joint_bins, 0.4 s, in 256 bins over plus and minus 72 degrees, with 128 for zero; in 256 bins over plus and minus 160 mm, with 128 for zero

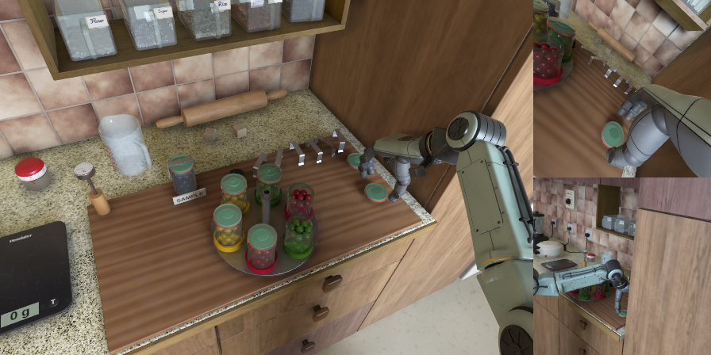R joints 35 0 103 20 -72 -33, 514 -201 57, 0 1 -100, 100 -4 0, 70, tips 19 11 149, 31 100 150, 9 101 150, -13 48 80. Torso joints 844. Base. Camera 185 336 654, 58 -38 -73, -51 -86 4

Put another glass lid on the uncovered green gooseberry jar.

128 128 124 128 132 126 128 128 134 128 127 122 128 128 123 128 128 128 128 128 128 128 128
